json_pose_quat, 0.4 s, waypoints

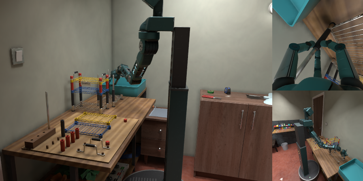R 453 -538 140, 60 -15 -79, -17 94 -31, 20, tips 0 -18 152, 16 9 152, -16 9 153. Base. Camera 17 1510 603, 9 -97 -24, -100 -9 2
{"arm": {"position": [0.453, -0.538, 0.140], "rotation": [0.303, -0.131, 0.936, -0.122], "gripper": 0.020, "thumb": [0.000, -0.018, 0.152], "index": [0.016, 0.009, 0.152], "middle": [-0.016, 0.009, 0.153]}, "base": [0.000, 0.000, 0.000]}

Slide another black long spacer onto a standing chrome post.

{"arm": {"position": [0.430, -0.531, 0.169], "rotation": [0.299, -0.132, 0.938, -0.119], "gripper": 0.026, "thumb": [0.000, -0.021, 0.152], "index": [0.019, 0.011, 0.152], "middle": [-0.018, 0.010, 0.153]}}
